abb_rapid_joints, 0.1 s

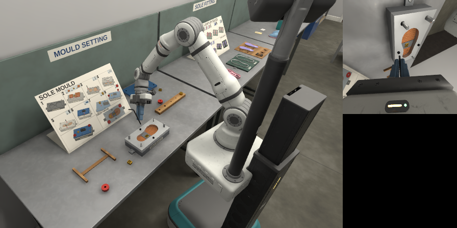R joints -19 39 106 40 67 -110, 437 265 99, -53 44 -73, -85 -32 43, 5. Torso joints 478. Base. Camera -323 750 885, 56 -52 -64, -64 -77 6
MoveAbsJ [-18.6,39.3,106.4,39.7,66.7,-110.4], vmax, fine, tool0;
g_MoveTo 4.7;
Set_torso [477.6];
Set_base [0.0,0.0,0.0];

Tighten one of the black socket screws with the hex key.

MoveAbsJ [-20.4,39.3,105.1,36.0,68.2,-125.7], vmax, fine, tool0;
g_MoveTo 0.0;
Set_base [0.1,0.0,0.0];
